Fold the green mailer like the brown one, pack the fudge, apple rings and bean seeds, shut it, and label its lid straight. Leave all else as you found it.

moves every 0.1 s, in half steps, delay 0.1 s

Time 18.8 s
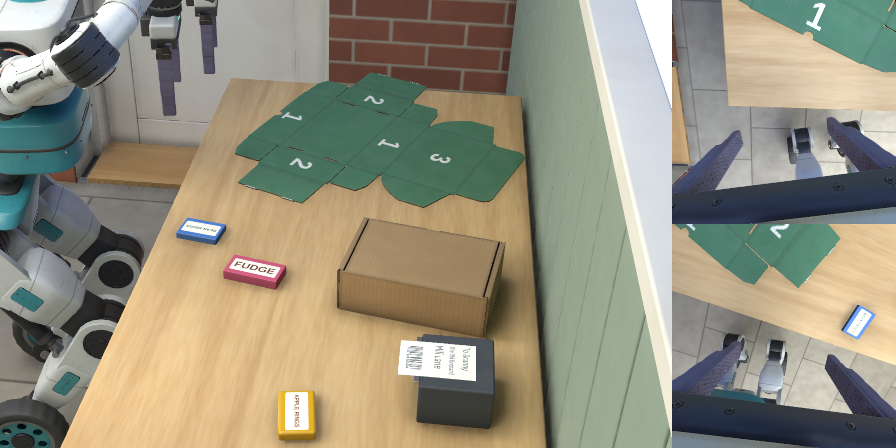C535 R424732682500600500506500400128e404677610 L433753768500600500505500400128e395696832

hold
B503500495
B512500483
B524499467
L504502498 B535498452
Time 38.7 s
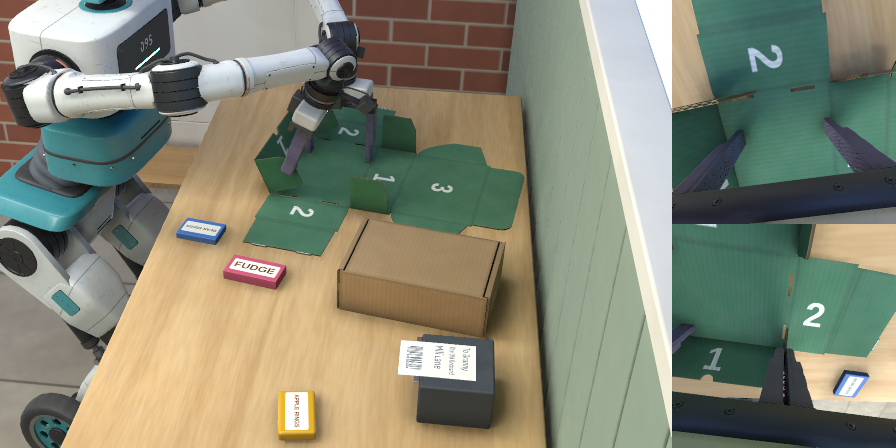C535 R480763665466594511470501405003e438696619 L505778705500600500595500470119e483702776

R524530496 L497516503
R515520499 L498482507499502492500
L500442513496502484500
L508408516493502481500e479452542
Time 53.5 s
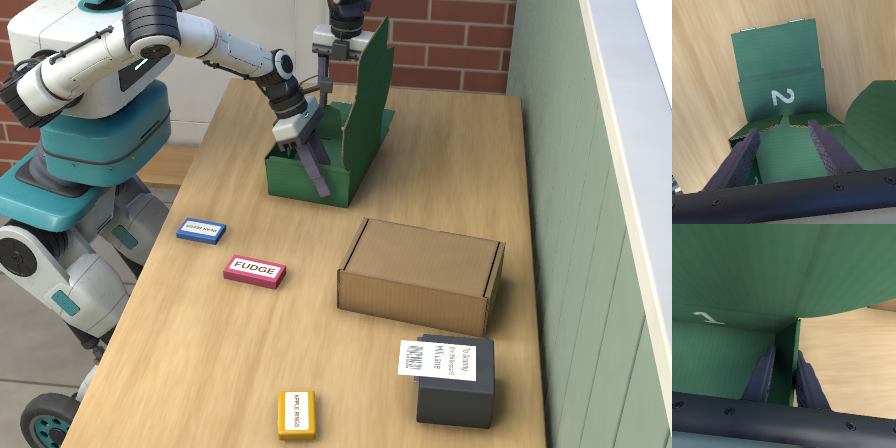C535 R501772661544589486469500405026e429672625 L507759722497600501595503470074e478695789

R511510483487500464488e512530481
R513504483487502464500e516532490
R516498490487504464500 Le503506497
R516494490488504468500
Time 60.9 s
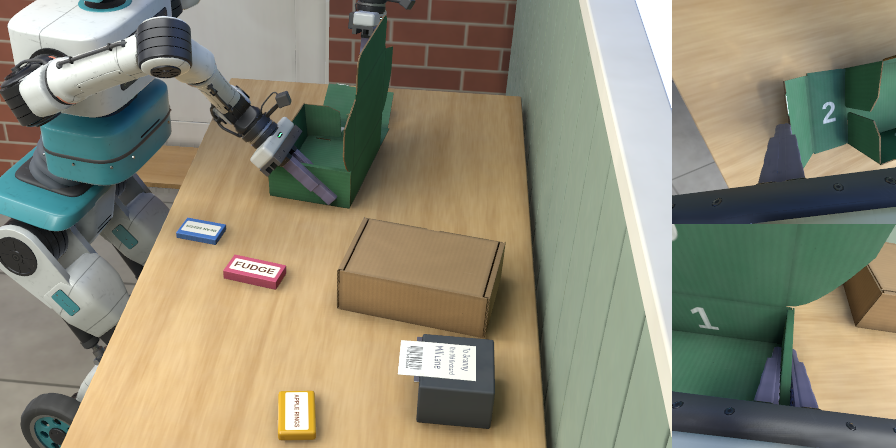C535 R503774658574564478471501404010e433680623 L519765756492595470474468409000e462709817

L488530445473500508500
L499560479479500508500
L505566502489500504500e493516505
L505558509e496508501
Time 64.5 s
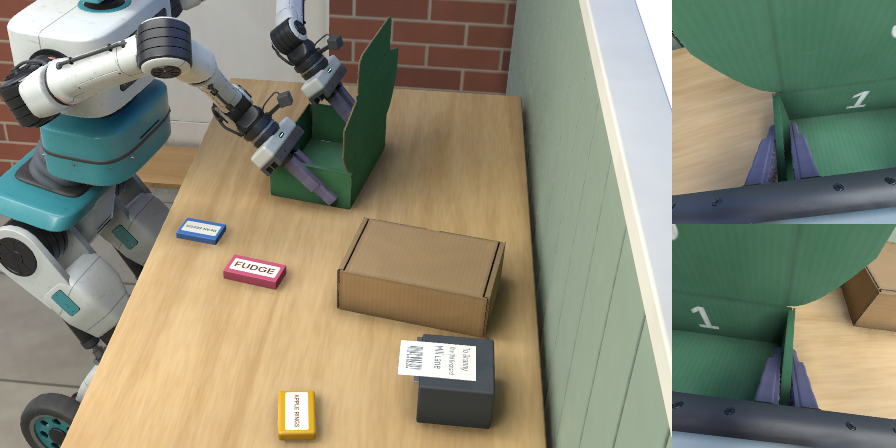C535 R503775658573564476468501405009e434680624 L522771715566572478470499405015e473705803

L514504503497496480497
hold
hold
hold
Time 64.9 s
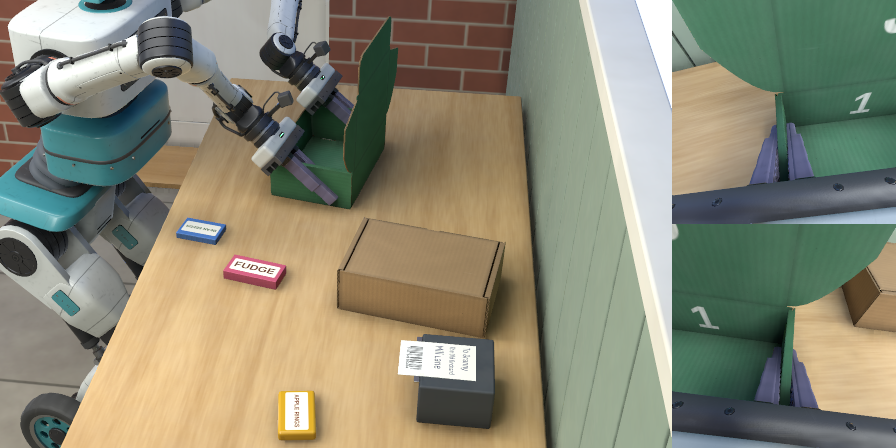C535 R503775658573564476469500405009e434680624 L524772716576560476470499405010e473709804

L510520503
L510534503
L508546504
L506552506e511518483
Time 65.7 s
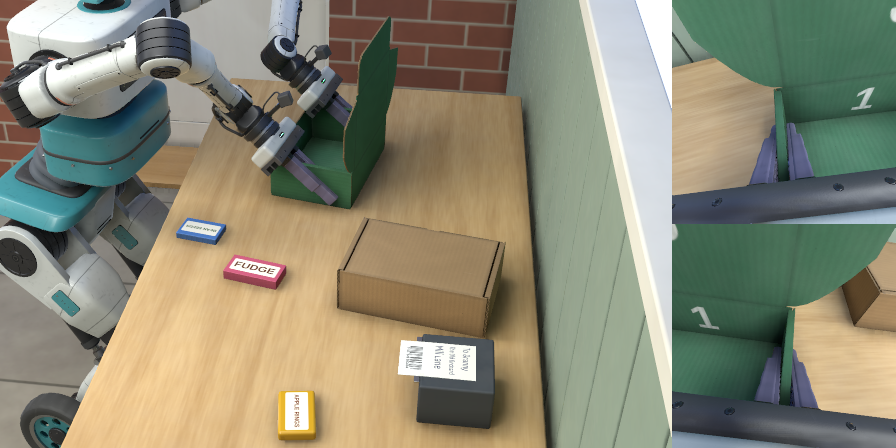C535 R503774658573564476469501405009e434680624 L524774716575562476470500405010e473709803

hold
R506514498 L512518504499494492510
R506502498 L510488505500494494511
R505498496 L502454506503496501500
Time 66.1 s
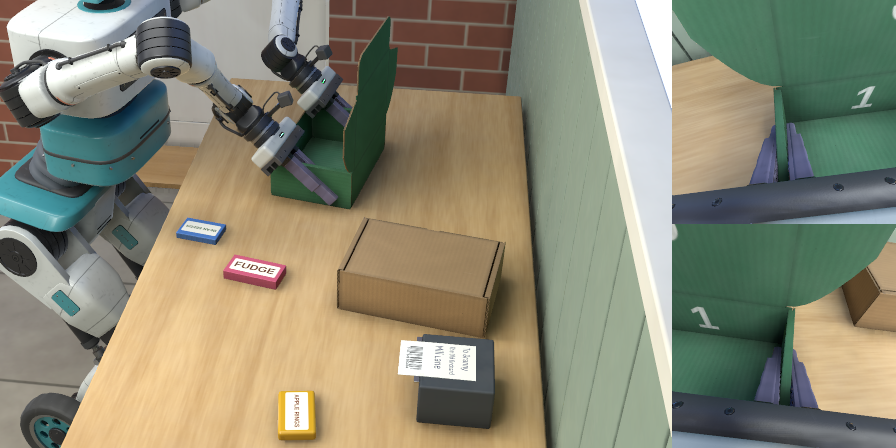C535 R503774658573564476469501405009e433680624 L523774716574563477470500405010e473708803

L490426508504496511512
L476424509506498521500
R502508495 L474430510507502525504
R497508480 L471442508510502526500
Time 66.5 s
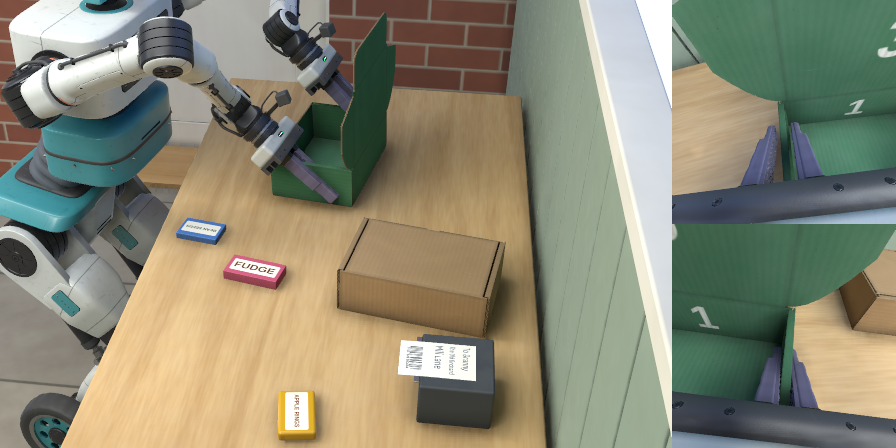C535 R504773658575561476469500405009e433680624 L521761717568571479471500404022e471701805

R490508461 L467454510510500528504
R482508438e481516437 L465462509508500529500e495464491
R477508425e471532408 L465470509508500527500
R477508432e469538414 L478484504505500515500
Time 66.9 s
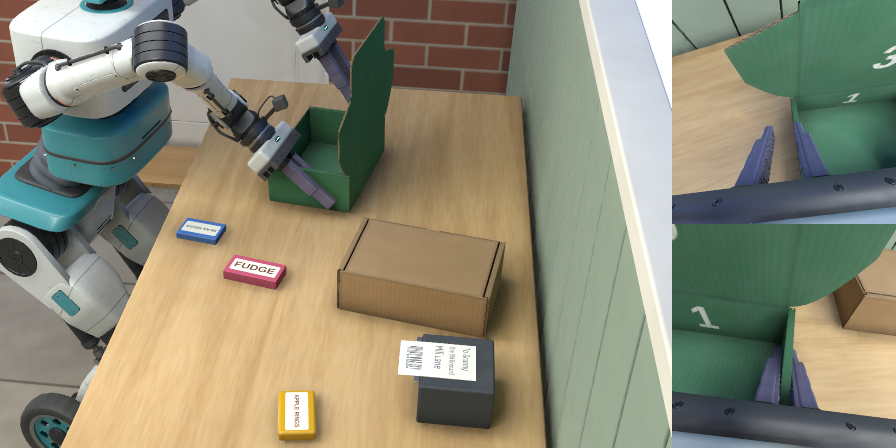C535 R502773651575561475469500405009e431680617 L514750719551584484470500405030e468693805

R483508449499500496511e474536435 L492496503502500506500
R492508471e487526464 L501502502
hold
hold
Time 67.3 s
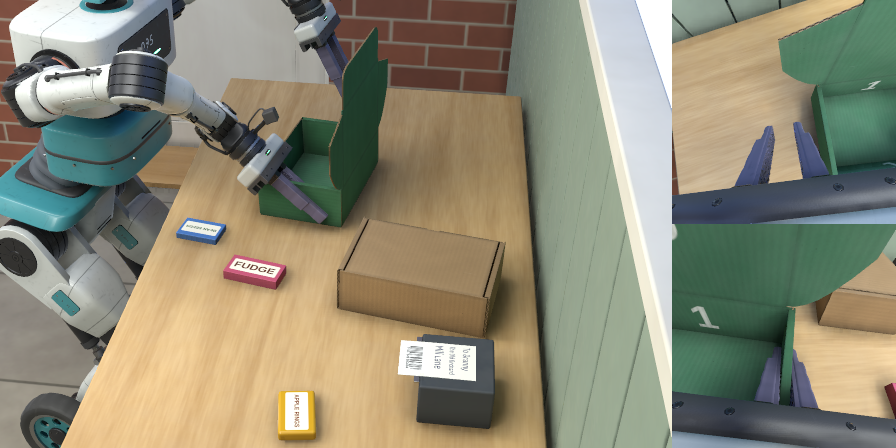C535 R498773640575562476469501405009e424685603 L511748720545588486469500405030e468690804

R497508497
R497502497
R495490498
R492462501502498506500e474484480
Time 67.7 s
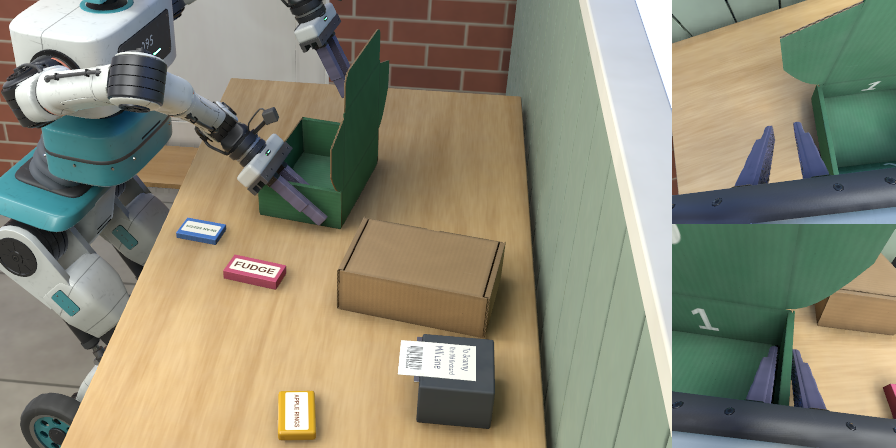C535 R499773640575561475468501405020e424685603 L511748720545588486470500405030e468691804

R487436505505498519503e456466473
R481426507507500525500
R478430510510500526505
R474442511510500526500
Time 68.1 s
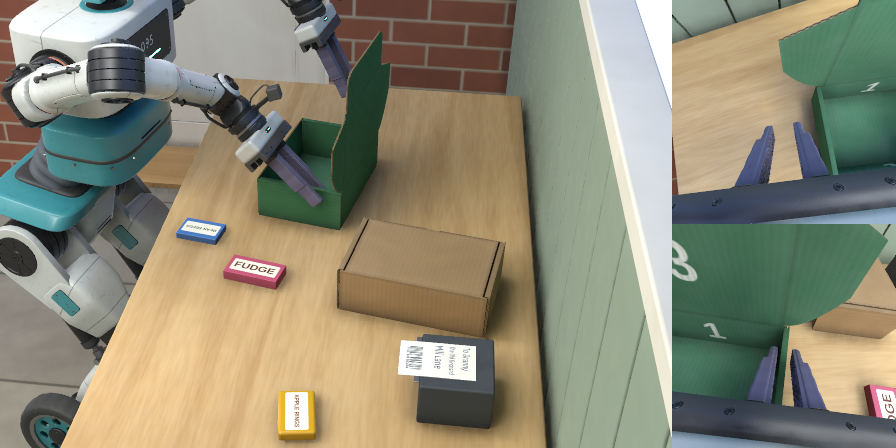C535 R496761640567570478469500405020e416677599 L511748720545588486469500405030e468690804

R470452511510500526505
R466462512510500528500
R465470510508500527500
R477486508504500518500
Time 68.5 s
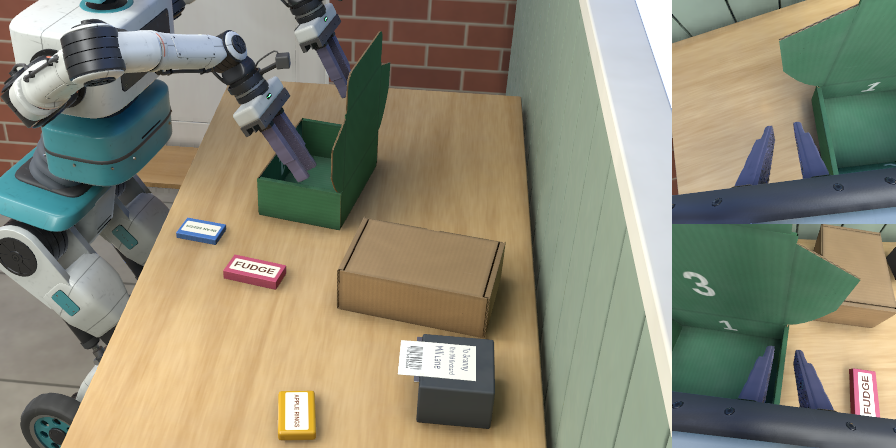C535 R490751643554582483469501405030e409671598 L511748720545588486469500405030e468690804

hold
R500502500
hold
hold
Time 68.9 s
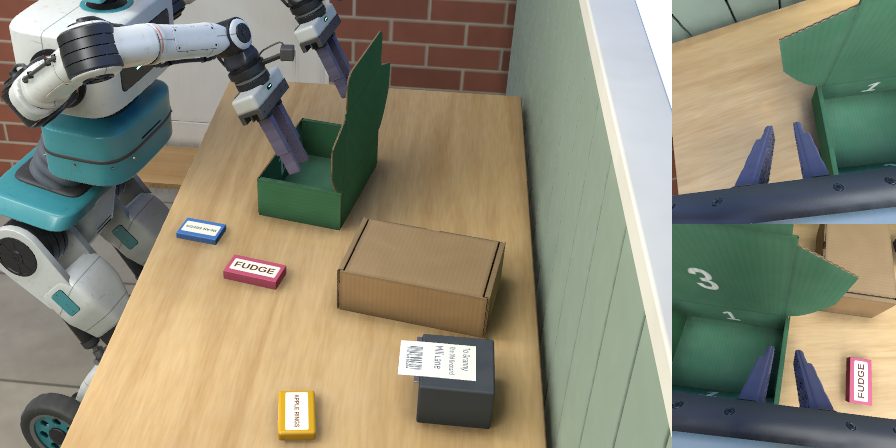C535 R486748644545588485469500405030e409670598 L511748720545588486469500405030e468690804

hold
R498500501 L498500501
R496500499 L496498501
hold
R498500501
hold
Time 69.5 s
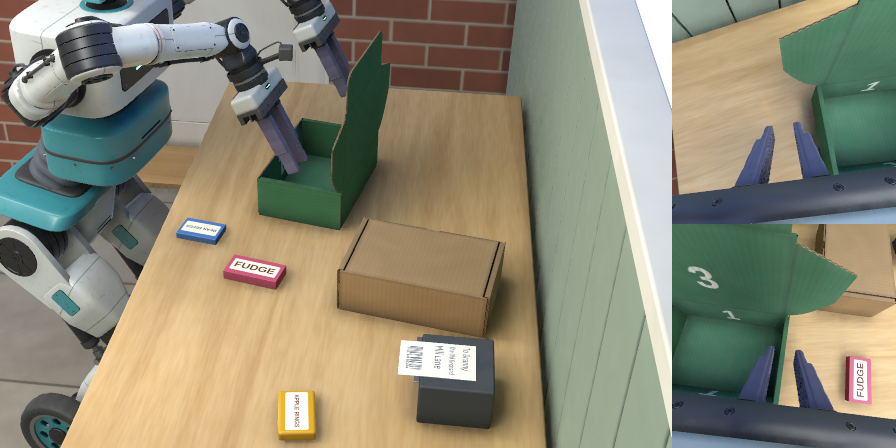C535 R486748644545588485469500405030e408670598 L510748720545588486470500405030e468690804

R500500500
R495504487501500504511 L491500512501500502500
R482516457505500513500 L470496541503500509500
R471524432508500521523e465526455 L452492566505502515500
R467526421509500524500e463528456 L447492577506502517500
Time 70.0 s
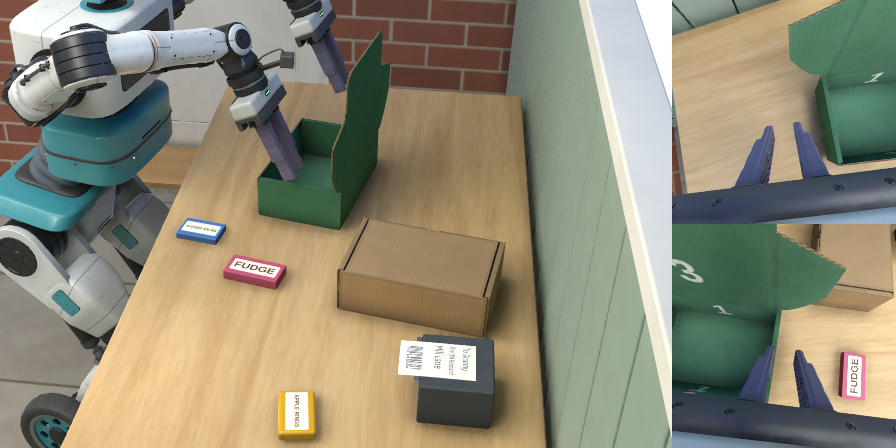C535 R483750638539591488469500405031e406672595 L506747726541590487469500405030e466691807

R467526421509502524524 L456494567505502515500
R468526422507502525500 L476498534
R466528423507500525512 L493500509501500504500
R466526423507500525500
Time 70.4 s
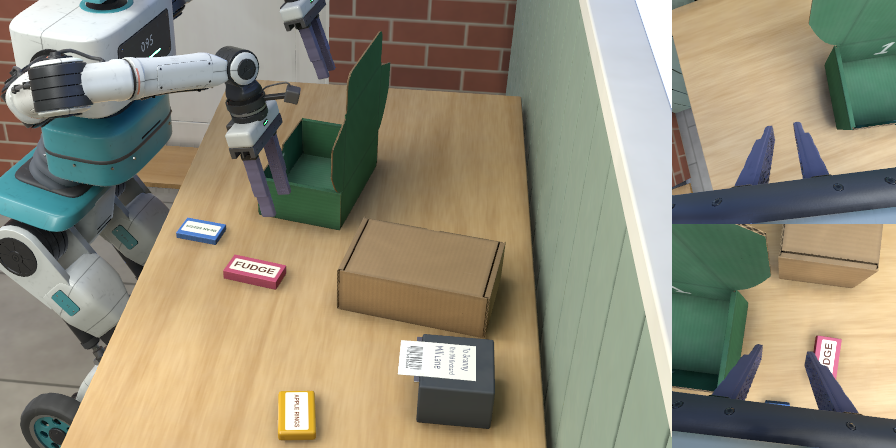C535 R476755621522597494469501405075e399679586 L499746737533594489468500405030e459695817

R466524423507502525511
R468524422506502523500e489520487
R472522434505500519500e495514491 L500502500
R485510465502500510500
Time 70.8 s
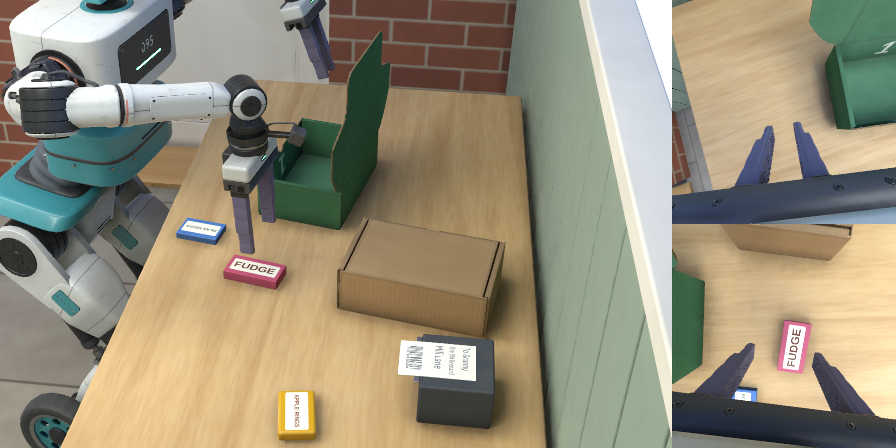C535 R468761604504600500468501405088e395685581 L499746737533594489468500405030e459695817

hold
hold
hold
hold
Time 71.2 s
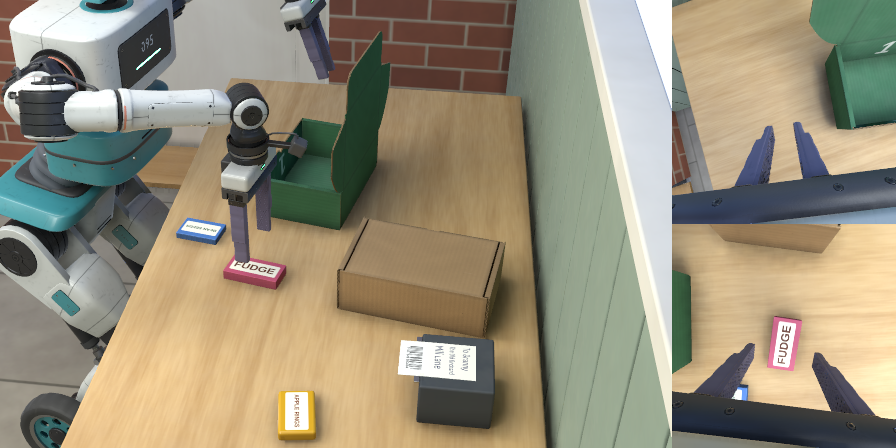C535 R467762601501600500468500405088e395686580 L499746737533594489468500405030e459695816

hold
R502498499
hold
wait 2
R501546502
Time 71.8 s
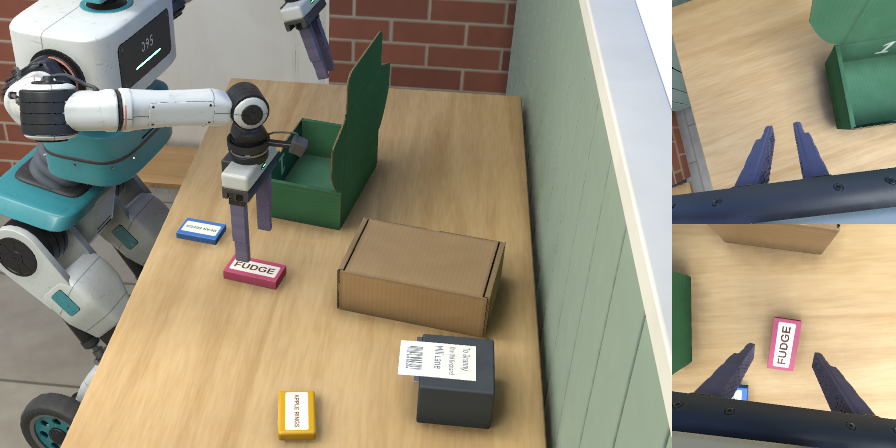C535 R467761601501600500468500405088e395686581 L499746737533594489468500405030e459695816

R501588502
R500584500e514542491
R500554500e508532493
R500526500e502520495
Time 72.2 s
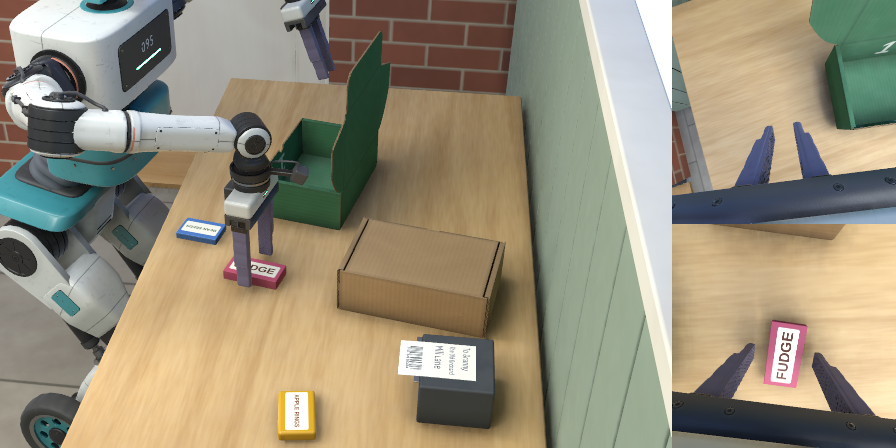C535 R468776601501600500468500405088e397692579 L499746737533594489468500405030e459695816

Re499506498
hold
R500498500500500500497
R500500500
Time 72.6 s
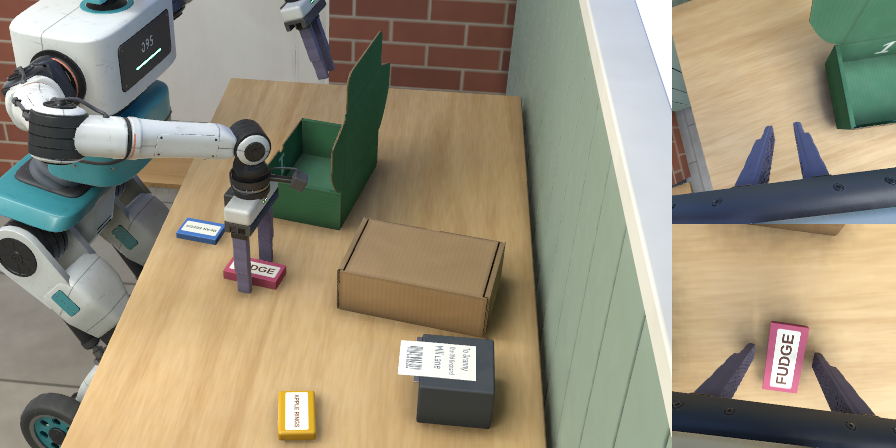C535 R468778601501600500468500405088e397694579 L499746737533594489468500405030e459695816

hold
hold
hold
R500500500500500500497
hold
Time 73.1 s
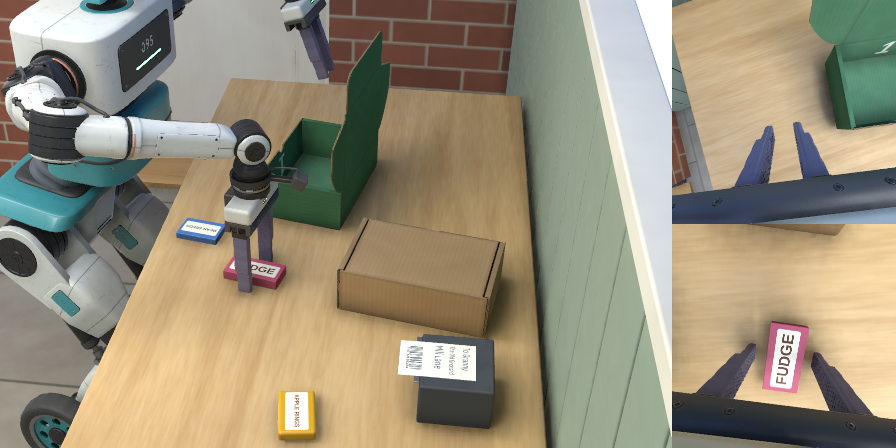C535 R468778601501600500468500405082e397694579 L499746737533594489468500405030e459695816

R500500500500500500497
hold
R500500500500500500497
hold
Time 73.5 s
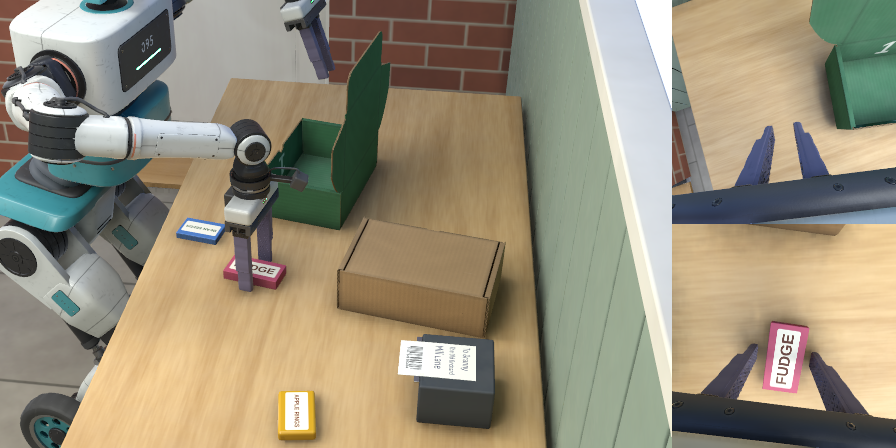C535 R468778601501600500468500405076e397694579 L499746737533594489468500405030e459695816

R500500500500500500497
hold
R500500500500500500497
hold
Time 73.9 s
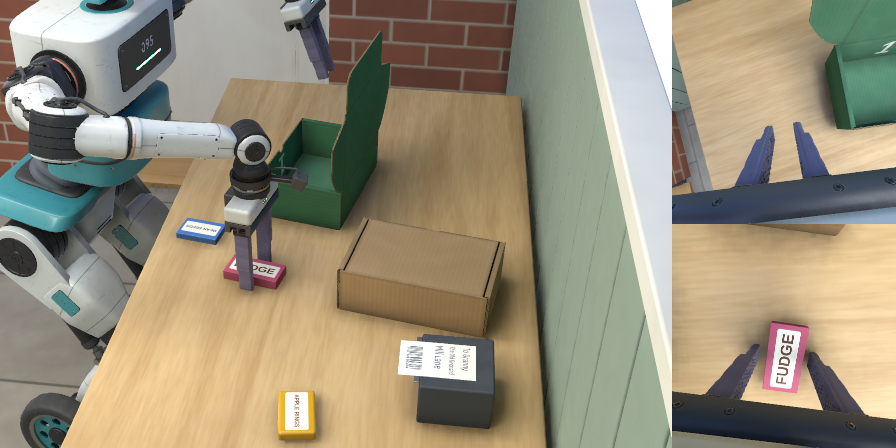C535 R468778601501600500468500405070e397694579 L499746737533594489468500405030e459695816

R500500500500500500497
hold
R500500500500500500497
hold
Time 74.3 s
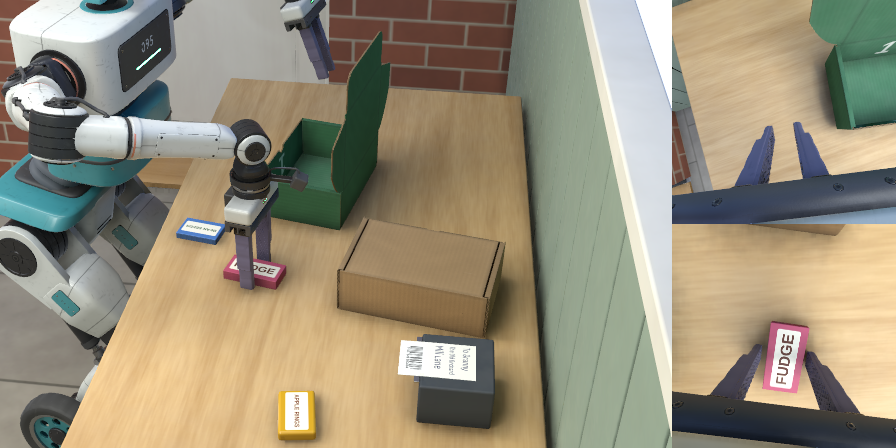C535 R468778601501600500468500405064e397694579 L499746737533594489468500405030e459695816

R500500500500500500497
hold
R500500500500500500497
hold
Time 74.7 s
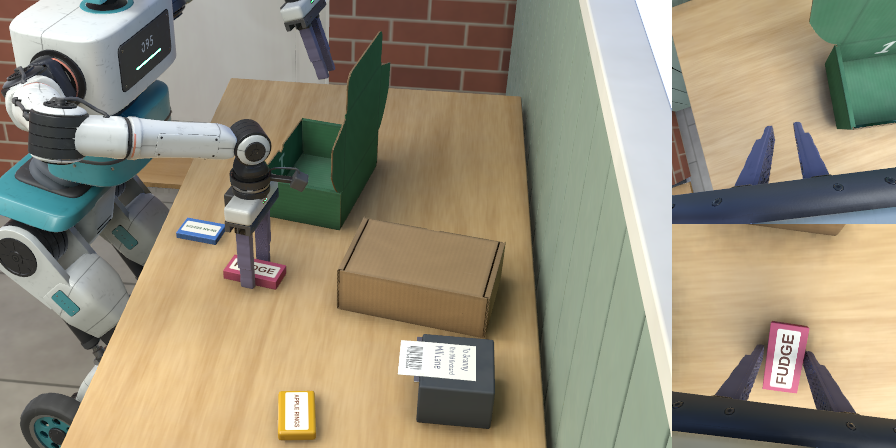C535 R468778601501600500468500405058e397694579 L499746737533594489468500405030e459695816

R500500500500500500497
hold
R500500500500500500497
hold
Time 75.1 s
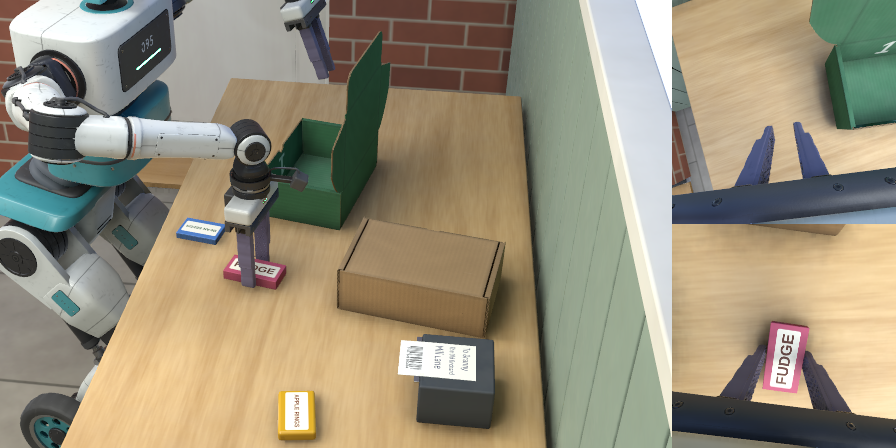C535 R468778601501600500468500405052e397694579 L499746737533594489468500405030e459695816

R500500500500500500497
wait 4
R501458502
R503418509
R514412533
